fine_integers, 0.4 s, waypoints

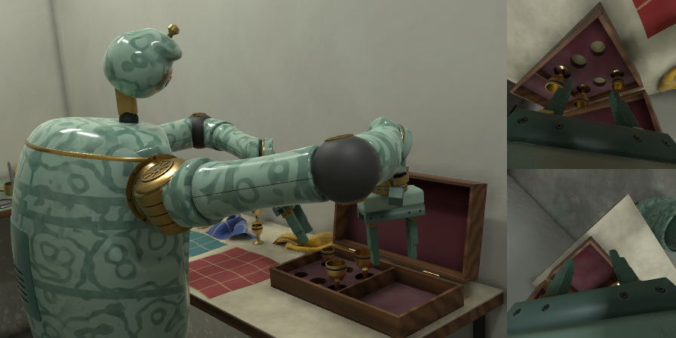R 466 -327 173, 2 -2 -100, -95 32 -2, 60. L 480 5 129, 33 -27 -90, 64 76 1, 62. Base. Camera -231 -1178 586, 44 87 -21, 88 -46 -8
46553,-32726,17334,-18287,25519,-400,6001,47958,505,12875,9330,25509,-2024,6244,0,0,0

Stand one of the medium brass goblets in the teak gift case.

46542,-32687,17356,-18290,25524,-417,6001,49003,15680,13457,5721,26470,-1285,6244,-2,16,1
